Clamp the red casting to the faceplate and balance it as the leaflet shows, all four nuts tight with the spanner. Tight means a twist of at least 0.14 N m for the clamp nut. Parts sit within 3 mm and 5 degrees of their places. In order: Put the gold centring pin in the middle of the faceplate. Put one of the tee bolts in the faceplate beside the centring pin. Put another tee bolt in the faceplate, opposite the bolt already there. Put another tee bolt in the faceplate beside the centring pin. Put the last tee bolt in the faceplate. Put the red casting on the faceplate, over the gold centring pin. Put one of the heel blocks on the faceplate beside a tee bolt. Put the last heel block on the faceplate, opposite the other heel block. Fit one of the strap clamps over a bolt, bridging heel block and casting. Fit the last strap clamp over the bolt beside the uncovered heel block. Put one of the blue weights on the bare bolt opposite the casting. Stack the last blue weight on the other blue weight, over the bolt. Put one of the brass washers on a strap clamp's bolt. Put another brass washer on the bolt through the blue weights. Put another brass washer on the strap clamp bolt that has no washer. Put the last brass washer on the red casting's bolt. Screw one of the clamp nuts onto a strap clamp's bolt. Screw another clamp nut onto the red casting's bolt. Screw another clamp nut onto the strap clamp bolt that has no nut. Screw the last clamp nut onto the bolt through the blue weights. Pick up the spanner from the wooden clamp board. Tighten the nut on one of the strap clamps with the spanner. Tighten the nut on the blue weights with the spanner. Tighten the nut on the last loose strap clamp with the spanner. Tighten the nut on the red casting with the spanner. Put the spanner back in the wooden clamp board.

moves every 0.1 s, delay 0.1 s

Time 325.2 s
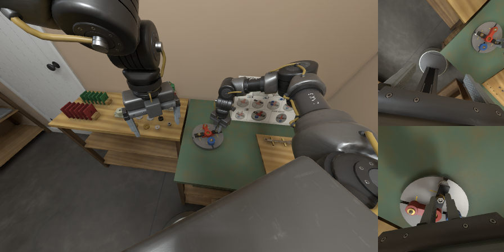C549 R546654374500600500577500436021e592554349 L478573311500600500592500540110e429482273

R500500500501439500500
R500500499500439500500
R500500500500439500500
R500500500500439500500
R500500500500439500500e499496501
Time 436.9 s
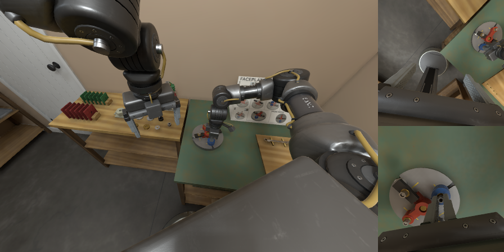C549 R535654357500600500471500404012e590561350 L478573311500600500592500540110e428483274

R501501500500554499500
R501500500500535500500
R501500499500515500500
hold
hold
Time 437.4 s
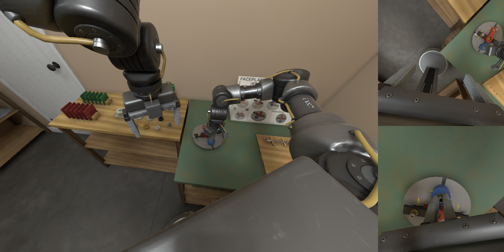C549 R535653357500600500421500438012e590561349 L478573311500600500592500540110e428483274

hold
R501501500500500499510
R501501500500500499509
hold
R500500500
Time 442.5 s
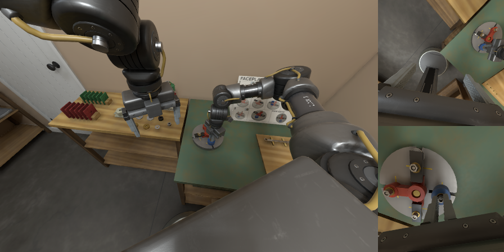C549 R535653357499600500555500417012e590559350 L478573311500600500592500540110e428483274

R501500500500561499500
R501500500500560499500e500501500
R501500500500560499500e496495502
R501500499500562499500
R501500499500548499500
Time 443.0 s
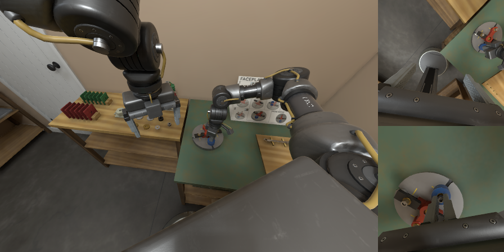C549 R535653357500600500446500416012e589560350 L478573311500600500592500540110e428483274

R501500499500527500500
hold
hold
hold
R501500500500499499510
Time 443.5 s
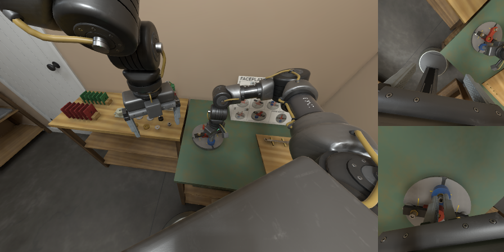C549 R535653357500600500421500439012e590560350 L478573311500600500592500540110e428483274

R501500500500499499509
hold
hold
R499500500500496500500
R499500500500477500500e498495501
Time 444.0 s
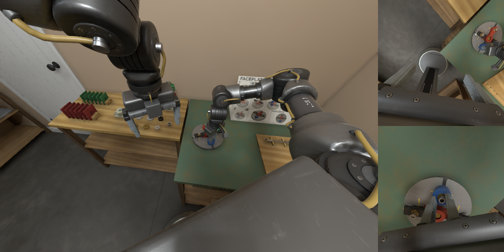C549 R535653357500600500421500438021e590560350 L478573311500600500592500540110e428483274

R499500500500455500500
R500499500500442500500
R500500499500439500500
R500500499500439500500e496492502
R500500500500439500500
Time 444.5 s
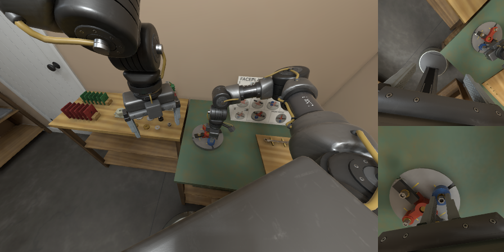C549 R535654357500600500480500402021e589559350 L478573311500600500592500540110e428483274

R500499500500439500500
R500499500500439500500
R500500500500439500500
R500500500500439500500e498492501
R500500500500439500500
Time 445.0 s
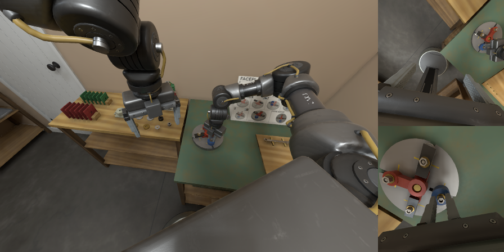C549 R535653357500600500582500442021e588555351 L478573311500600500592500540110e428483274

R499499500501439500500
R499500500500438500500
R500500500500439500500e497492501 Le500499500
R500500500500439500500
R500500499500439501500
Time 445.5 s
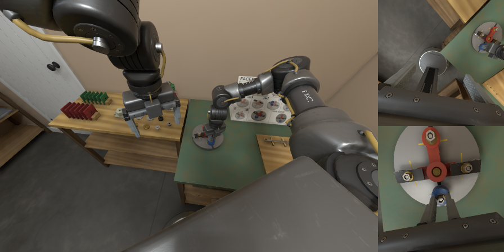C549 R535654357500600500591500541021e586552351 L478573311500600500592500540110e428483274

R500500499500439500500
R500499500500439500500e497493501
R499499500500438500500e499498501
R500500500500443500500
R500500500500462500500
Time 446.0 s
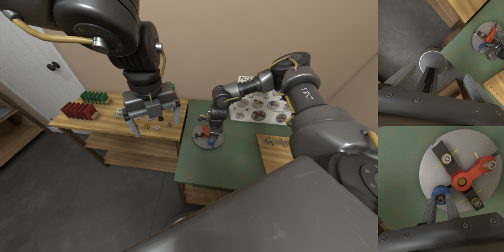C549 R535653357500600500520500598021e585550352 L478573311500600500592500540110e428483274

hold
R500500500500497500500
R500500500500500500479
hold
hold
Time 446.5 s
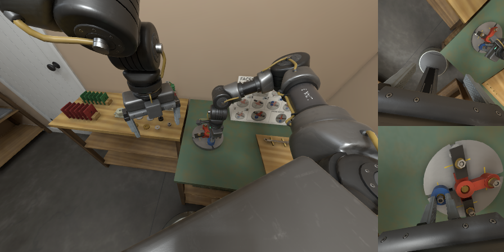C549 R535654357500600500486500599020e585550352 L478573311500600500592500540110e428483274

hold
R500500500500504500500
R500500500500523500500
R500500500500545500500
R500500500500558500500
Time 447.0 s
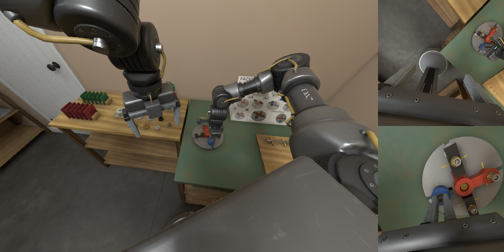C549 R535654357500600500505500600012e586550352 L478573311500600500592500540110e428483274

R500500500500561500500
R500500500500561500500e503505499
R500500500500561500500
R500500500500561500500
R500500500500562499500
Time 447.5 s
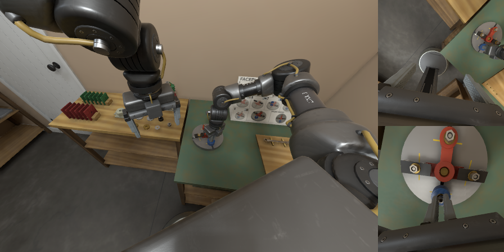C549 R535654357499600500589501546012e588554351 L478574311500600500592500540110e428483274

R500500500500562499500e500504500
R501500500500561500500
R501500500501561500500
R501500500500561500500
R501500500500562499500e499504500
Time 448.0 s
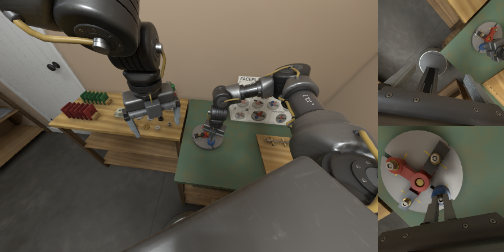C549 R535654357499600501590501456012e589557350 L478573311500600500592500540110e428483274

R500500500500562499500
R500500500500561499500
R501500500500561500500
R501500500500561500500e502504499
R501500499500561500500
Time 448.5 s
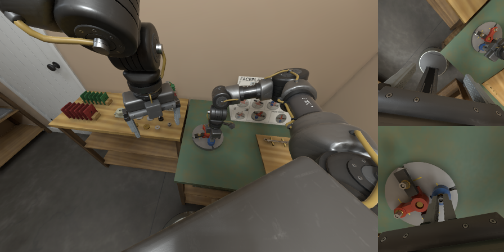C549 R535654357500600500496500400012e590560350 L478573311500600500592500540110e428483274

R501500499500561499500e496494502
R501500499500557499500
R500500500500537499500
R501500500500517500500
hold
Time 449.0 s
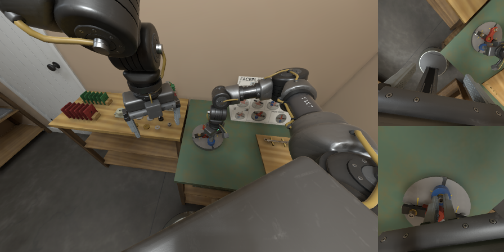C549 R535654357501600500422500437012e589560350 L478573311500600500592500540110e428483274

hold
hold
R500500500500499499510
R500500500500499499509
hold
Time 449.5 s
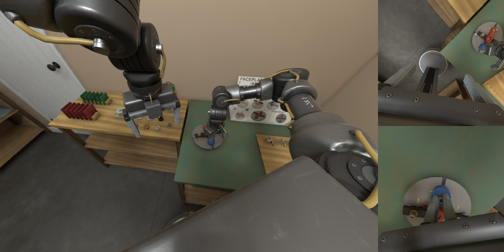C549 R535654357500600500421500438012e590560350 L478573311500600500592500540110e428483274

hold
R500499500500488500500
R500499500500466500500
R500500500500447500500e496492502
R500500499500439500500
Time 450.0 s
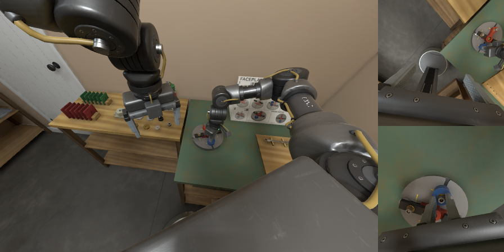C549 R535654357501600500442500418021e589560350 L478573311500600500592500540110e428483274

R500500499500439500500
R500500499500439500500
R500500500500440500500
R499499500500440500500e498493501
R499499500500439500500
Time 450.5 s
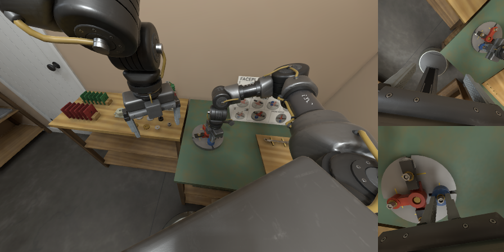C549 R535654357500600500532500405021e588557350 L478573311500600500592500540110e428483274

R500499500500439500500
R500501500500438500500e498494501
R500500500500439500500
R500500500500439500500e497492501
R500499500500439500500
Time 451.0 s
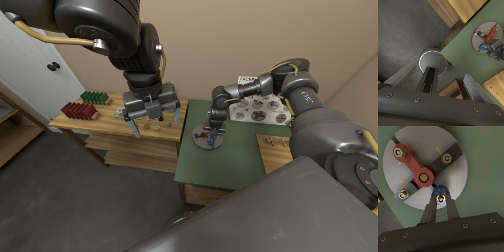C549 R535654357500600500600500491021e587554351 L478573311500600500592500540110e428483274

R500499500500439500500
R500499500500439501500e497492501 Le500499500
R500500500500439501500
R500500500500439500500
R500500499500439500500e499502500
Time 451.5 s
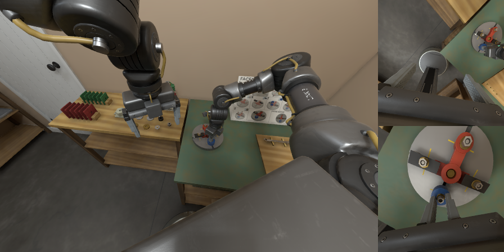C549 R535654357499600500566501575021e586550351 L478573311500600500592500540110e428483274

R499500500500438500500
R500500500500451500500
R500499500500474500500
hold
hold
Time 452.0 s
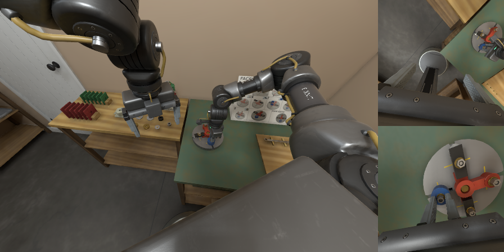C549 R535653357500600499486500599021e585549352 L478573311500600500592500540110e428482273

R500500500500500500479
hold
hold
hold
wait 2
R500500499500513500500
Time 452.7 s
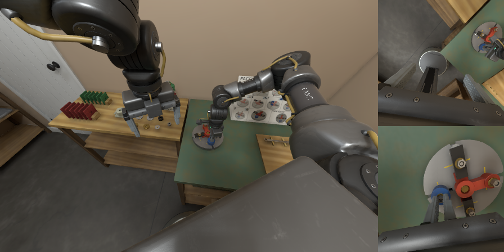C549 R535653357500600499486500599012e585549352 L478573311500600500592500540110e428482273

R500500500500535500500
R500500500500552500500
R500500500500560500500
R500500500500562500500e503506499
R500500500500561500500
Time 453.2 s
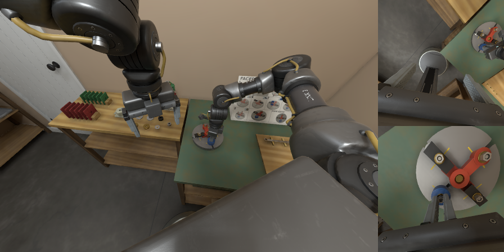C549 R535653357499600500545501589012e587552351 L478573311500600500592500540110e428482273

R500500500500561500500
R500500500500561499500
R500500500500562499500e500505500
R500500500500561500500
R501500500500561500500
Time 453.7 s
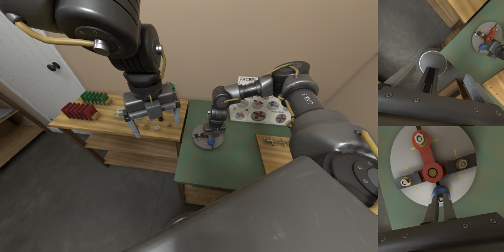C549 R535654357500600500600500506012e588556351 L478574311500600500592500540110e428483274

R501500500500561500500e502505499
R501500500500561499500
R501500500500561499500
R500500500500561499500
R501500500500560500500e499503500
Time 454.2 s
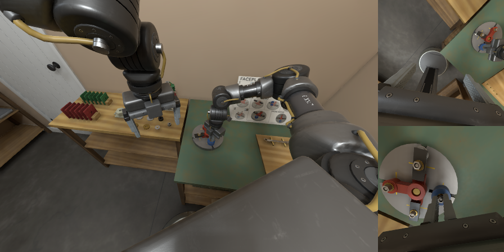C549 R535654357500600500555500416012e589558350 L478573311500600500592500540110e428483274

R501500500500562500500
R501500500500562500500
R500500499500562499500
R500500499500561499500e497499501
R500500500500548499500e496493502
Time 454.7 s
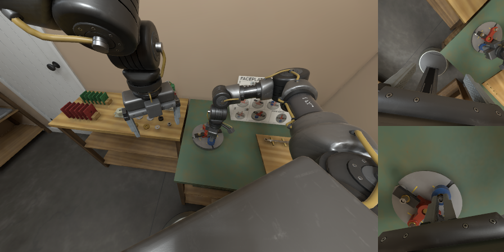C549 R535653357500600500455500411012e590561350 L478573311500600500592500540110e428482273

R501500500500527500500
hold
hold
hold
R500500500500500499510
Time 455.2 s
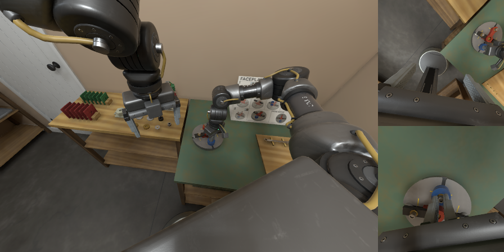C549 R535654357500600500421500438012e589559350 L478573311500600500592500540110e428483274

R500500500500500499509
hold
hold
R500500500500487500500
R500500500500465500500
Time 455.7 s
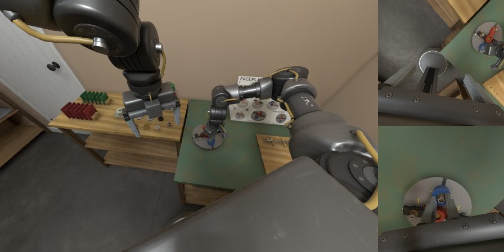C549 R535654357501600500421500438021e589559350 L478573311500600500592500540110e428483274

R500500500500447500500
R500500499500440500500e499493501
R500499500500439501500
R499499500500439501500
R500500500500439500500e499492501
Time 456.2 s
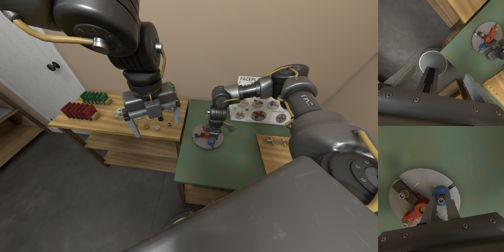C549 R535654357500600500491500400021e588557350 L478573311500600500592500540110e428483274

R500500500500438500500
R500499500500439500500
R499500500500440500500
R500500500501439500500e497492501
R500500500500439500500
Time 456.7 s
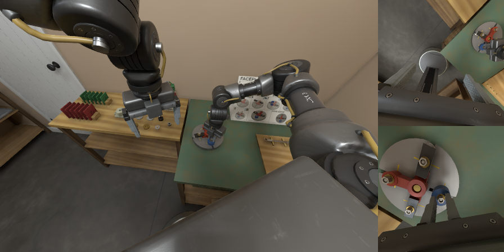C549 R535654357500600500575500434021e587554351 L478573311500600500592500540110e428483274

R500499500500438500500
R499500500500439500500
R500500499500439500500e497493502
R500500499500439500500
R500499500500439500500
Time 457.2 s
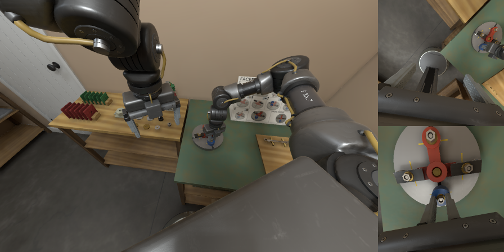C549 R535654357500600500595500532021e586552351 L478573311500600500592500540110e428483274

R500499500500439500500e500500500
R500500500500439500500
R500500500500439500500
R500500500500452500500
R500500499500474500500
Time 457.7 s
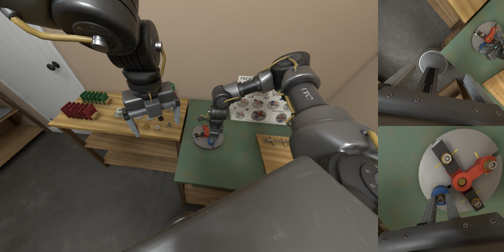C549 R535653357500600500509500600021e585549352 L478572311500600500592500540110e428482273

hold
hold
R500500500500501500479
hold
hold
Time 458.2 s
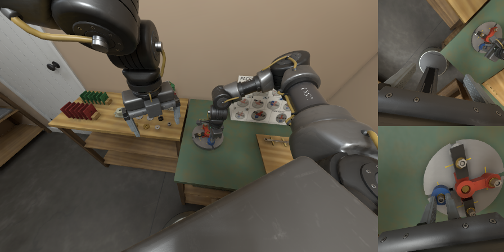C549 R535653356500600500486500599021e585549352 L478573311500600500592500540110e428482273

hold
R499500500500512500500
R499500500500534500500
R500500500500553500500
R500500500500560501500e505505499
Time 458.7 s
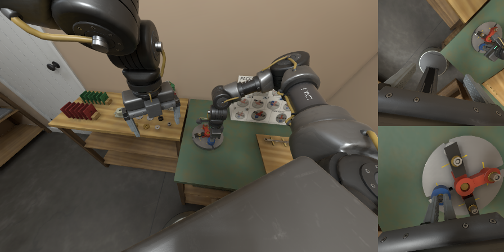C549 R535653356500600500505500600012e585550352 L478573311500600500592500540110e428482273

R500500500500561501500
R500500500500561500500
R500500500500561500500
R500500500500562500500
R500500500500562500500e502505499
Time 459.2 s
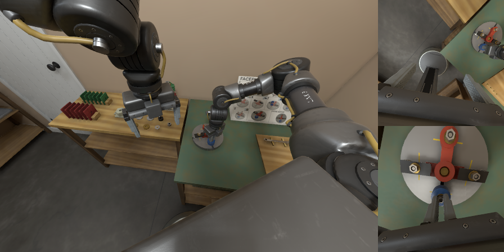C549 R535654357499600500589501546012e587554351 L478573311500600500592500540110e428483274

R500500500500561499500
R501500500500560499500
R501500500500561500500
R501500500500561500500e503505499
R501500500500562500500
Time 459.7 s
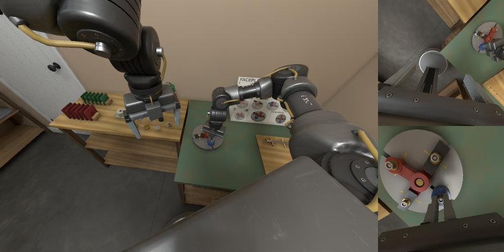C549 R535655357500600500585501447012e589558350 L478574311500600500592500540110e428483274

R501500500500562499500
R501500500500561499500e500503500
R501500500500561499500
R501500500500561499500
R501500500500561500500
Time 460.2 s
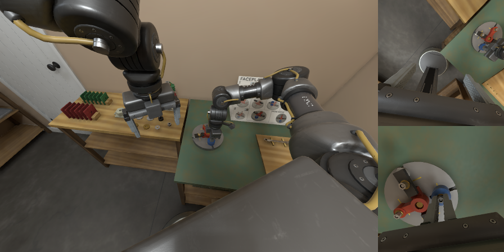C549 R535654357500600501496501400012e589559350 L478573311500600500592500540110e428483274

R501500499500561500500e501505499
R501500499500549500500
R501500499500527499500
hold
hold
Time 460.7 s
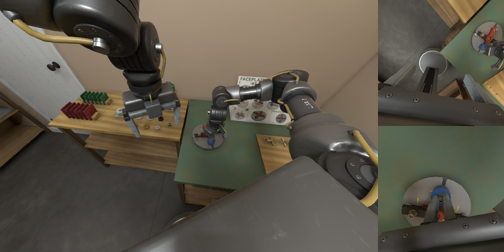C549 R535654357500600500422500438012e590562349 L478573311500600500592500540110e428483274

hold
R501500500499499500510
R501500500499499500509
hold
hold
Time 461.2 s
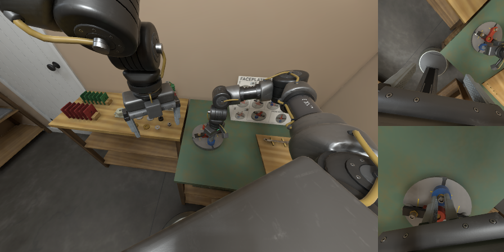C549 R535654357500600499421500438021e590562349 L478573311500600500592500540110e428483274

R499499500501487500500
R499499500500465500500
R499500499500448500500e496493502
R500500499500440500500
R500500500500439500500
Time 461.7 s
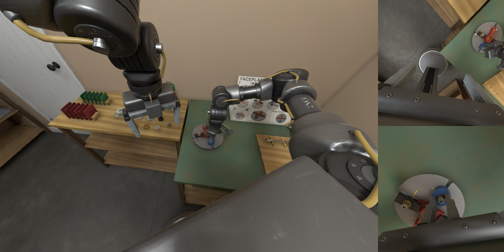C549 R535654357500600500451500413021e589561350 L478573311500600500592500540110e428483274

R500500500500439500500
R499500500500438500500
R500500500500439500500e496492502
R500499500500439500500
R500499500500439500500
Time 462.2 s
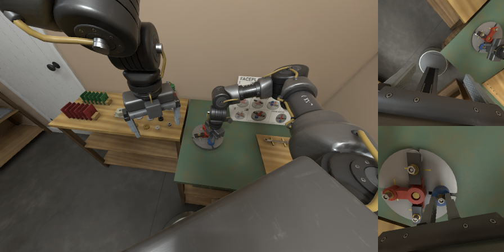C549 R535654357500600500560500420021e588558350 L478573311500600500592500540110e428483274

R500499500500439500500
R500500500500440500500
R500500499500439500500e498491501
R500500499500439500500
R499499500500438500500
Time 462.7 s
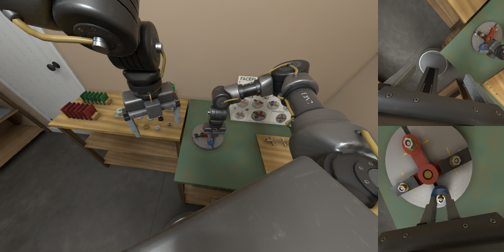C549 R535654356500600500599500511021e587555351 L478573311500600500592500540110e428483273

R499500500500439500500
R500500500500439501500
R500500500500439501500e498492501
R501500500500439500500
R500499500500439500500
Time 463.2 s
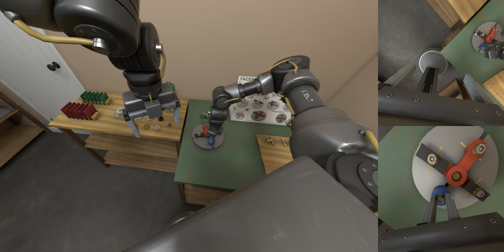C549 R535654357499600500539500592021e586552351 L478573311500600500592500540110e428483274

R500499500500452500500
R500500500500474500500
R500500500500491500500
hold
R500500500500500500497
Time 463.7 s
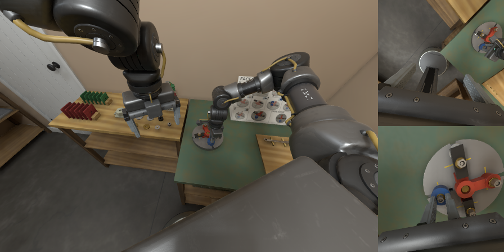C549 R535654357500600500486500599021e585550352 L478573311500600500592500540110e428483274

R499500500500501500496
R499500500500501500497
hold
R500500499500500500497
hold
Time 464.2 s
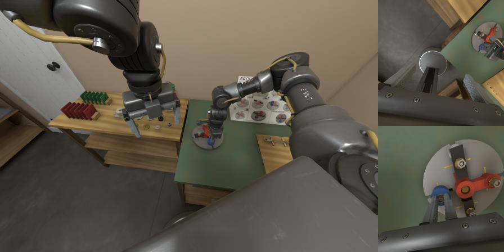C549 R535654357500600500486500599015e585550352 L478573311500600500592500540110e428483274

R500500500500500500497
hold
R500500500500511500500
R500500500500531500496e502500500
R501500500500548500508
R501500500500555500500
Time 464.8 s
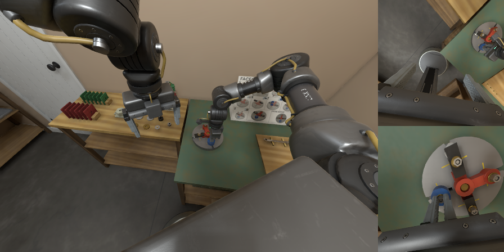C549 R535654357499600500504500600012e585550352 L478573311500600500592500540110e428483274

R501500500500555500500
R500500500500555499500
R500500500500555499500e500505500
R500500500500556499500
R500500500500556500500
